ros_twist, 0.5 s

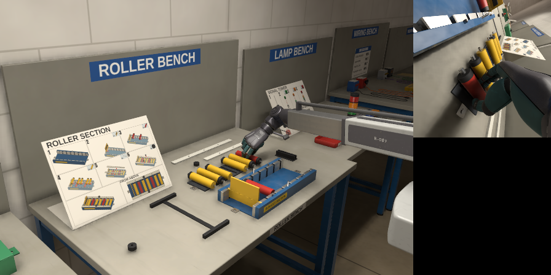R 841 -118 32, 45 2 -89, -5 100 0, 36, tips 15 22 122, 24 73 123, 6 73 123, -8 32 78, -18 32 70. Base. Camera -115 1110 704, 66 -66 -35, -70 -71 1

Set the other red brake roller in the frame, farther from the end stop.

twist: {linear: {x: 0.000, y: 0.000, z: -0.001}, angular: {x: 0.00, y: 0.00, z: 0.00}}
gripper: {position: 0.026}
thumb: {thumb_x: 0.001, thumb_y: 0.007, thumb_z: 0.000}
index: {index_x: 0.000, index_y: -0.014, index_z: 0.000}
middle: {middle_x: 0.000, middle_y: -0.014, middle_z: 0.000}
ring: {ring_x: 0.000, ring_y: 0.000, ring_z: 0.000}
little: {little_x: 0.000, little_y: 0.000, little_z: 0.000}
cmd_vel: {linear: {x: 0.000, y: 0.000}, angular: {z: 0.000}}
